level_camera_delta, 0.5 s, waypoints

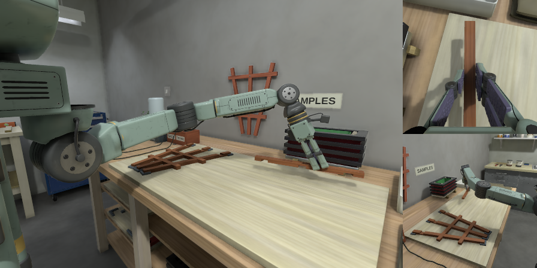R 385 223 623, 39 89 -25, -55 1 -84, 21. Base. Camera 311, 0 19 98, 100 2 0

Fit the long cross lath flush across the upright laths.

R411500586499430500479 B500500500
